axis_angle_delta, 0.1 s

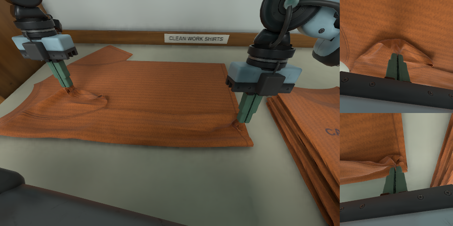R 461 -120 878, -30 -5 -95, 16 -99 0, 2. L 486 378 881, -21 -3 -98, 15 -99 0, 2. Base. Head 12 52. Camera 237 15 1136, 61 12 -78, 20 -98 0

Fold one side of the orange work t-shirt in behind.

right position: 0.9 -0.1 -0.2; rotation: -0.20 0.98 0.00 8.0; gripper: 0.0
left position: 1.0 0.2 -0.1; rotation: -0.13 0.99 0.00 7.5; gripper: 0.1
base: 0.0 0.0 0.0
head: 0.1 0.0
